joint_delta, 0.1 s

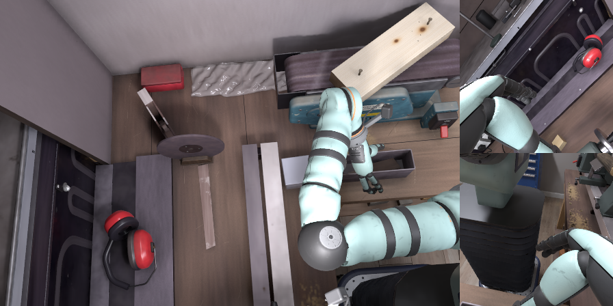R joints 111 9 113 125 -79 -136 -125, 199 -371 194, -60 -1 -80, 21 96 -17, 81, tips 13 -10 103, 18 89 104, 3 89 105. L joints 140 39 -89 86 130 -99 107, 472 -38 409, 0 0 -100, -100 0 0, 81, tips 13 10 103, 18 -89 104, 3 -89 105. Torso joints 246. Camera 460 -99 1159, 7 -33 -94, -99 6 -10

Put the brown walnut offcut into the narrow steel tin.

R514507506497494503511500t500500500i500500500m500501500 L501500500498501499499500 T499
